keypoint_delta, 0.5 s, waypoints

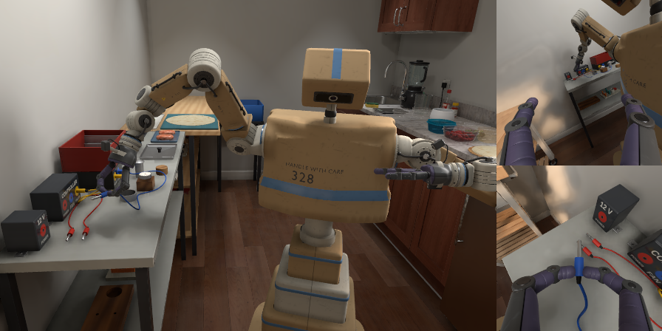R -388 424 900, -33 80 -51, -84 0 54, 8, tips 0 -13 130, 0 12 131. L 356 310 833, -98 7 17, 18 27 95, 126, tips 0 75 146, 0 -74 147. Base. Camera 525, 1 34 94, 100 -3 0

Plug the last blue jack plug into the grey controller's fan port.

R480501527450500534473500536t500514491i500478485 L500500500 B500500500
